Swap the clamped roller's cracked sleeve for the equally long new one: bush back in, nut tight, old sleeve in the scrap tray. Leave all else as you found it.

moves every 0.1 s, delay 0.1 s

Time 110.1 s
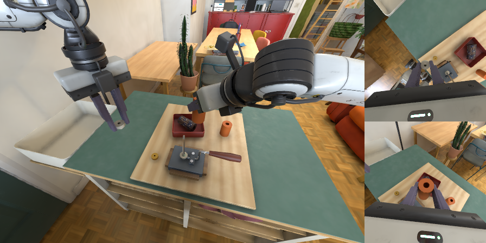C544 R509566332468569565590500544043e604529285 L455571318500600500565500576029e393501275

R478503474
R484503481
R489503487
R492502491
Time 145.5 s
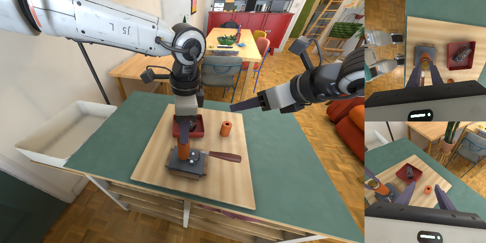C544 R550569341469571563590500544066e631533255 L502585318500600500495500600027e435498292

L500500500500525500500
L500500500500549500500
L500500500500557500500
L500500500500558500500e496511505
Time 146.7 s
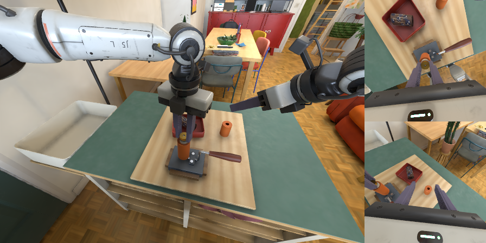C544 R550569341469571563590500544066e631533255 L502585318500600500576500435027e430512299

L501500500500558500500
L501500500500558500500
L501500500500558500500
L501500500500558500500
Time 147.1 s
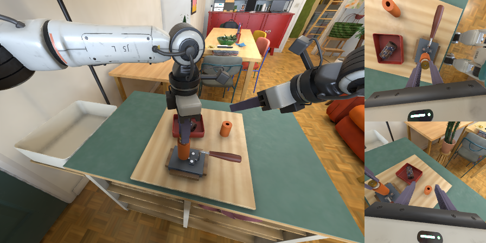C544 R550569341469571563590500544066e631533255 L502585318500600500510500400027e429516300

L501500500500558500500e500506502
L501500500500558500500
L501500500500558500500
L501500499500558500500
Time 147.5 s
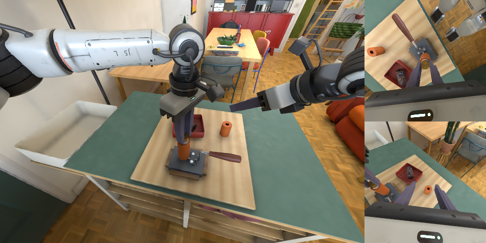C544 R550569341469571563590500544066e631533255 L502585318500600500422500437027e429520301

L501500499500558500500
L500500499500558500500
L500500499500559500500
L500500499500559500500e502504501
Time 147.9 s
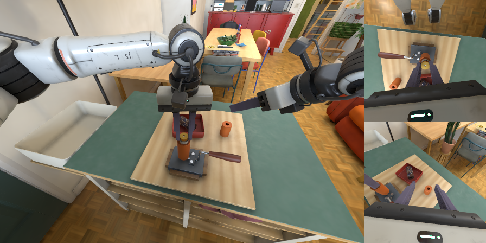C544 R550569341469571563590500544066e631533255 L502585318500600500402500519027e429524302

L500500499500558500500
L500500499500554500511
L500500499500535500500
L500500499500511500500
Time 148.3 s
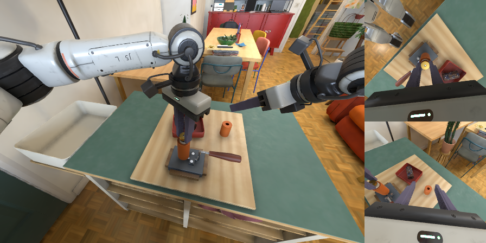C544 R550569341469571563590500544066e631533255 L502585318500600500437500578027e429525302

L500500500500480500500
L500500501500455500500
L500500500500444500500e501493499
L500500500500442500500
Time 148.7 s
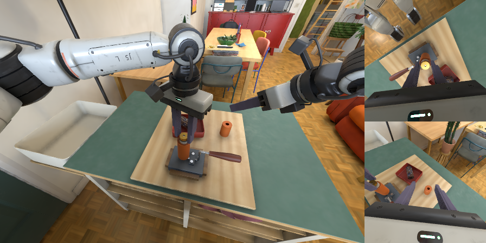C544 R550569341469571563590500544066e631533255 L502585318500600500412500548038e429525302

L500500500500442500500
L500500500500442500500e500491498
L500500500500442500500
L500500500500442500500
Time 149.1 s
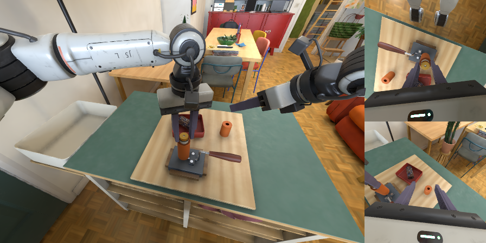C544 R550569341469571563590500544066e631533255 L502585318499600500411500454038e429521301

L500500500500442499500
L500500500500442499500
L500500500500442500500e500490497
L500500500500442500500
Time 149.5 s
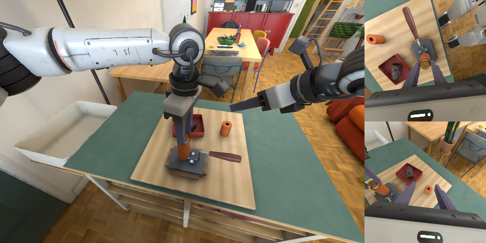C544 R550569341469571563590500544066e631533255 L502585318500600500479500402038e429517300

L500499500500442500500
L499500500500442500500
L500500501500442500500
L501500500500442500500
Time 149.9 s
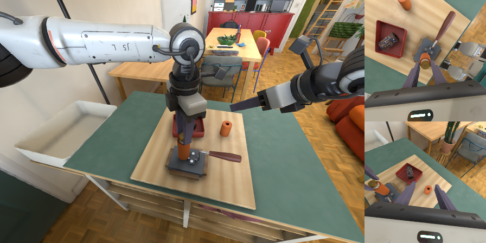C544 R550569341469571563590500544066e631533255 L502585318500600500553500415038e430514299

L500500500500442500500e502487496
L500500500500442500500
L500500499500442500500
L500500499500442500500
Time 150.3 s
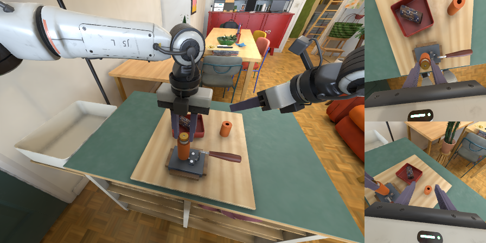C544 R550569341469571563590500544066e631533255 L502585318500600500599500486038e430510298

L500500500501442500500
L500500500500442500500
L500500500500442500500
L500500500500442500500e507484493
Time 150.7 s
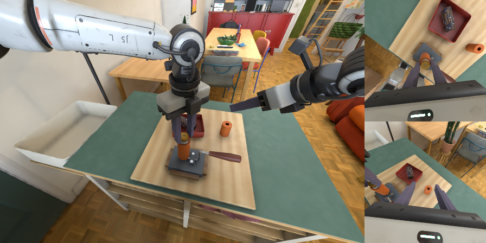C544 R550569341469571563590500544066e631533255 L502585318500600500566500575038e432504295

L500500500500442500500
L500499501500446500479
L500500500500465500500
L500500500500485500500
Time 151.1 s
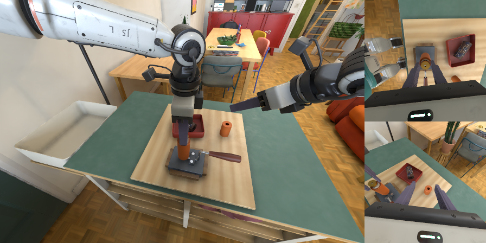C544 R550569341469571563590500544066e631533255 L502585318500600501499499600038e434498293

hold
hold
hold
hold
L500500500499524500500
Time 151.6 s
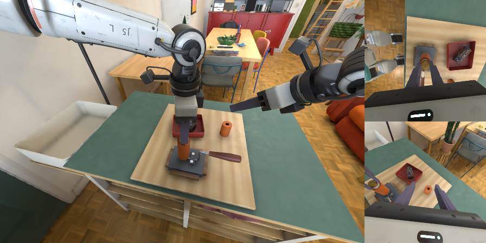C544 R550569341469571563590500544066e631533255 L502585318500600500496500600027e434498292

L500500500499549500500
L500500500500558500500
L500500500500558500500
L500500500500558500500
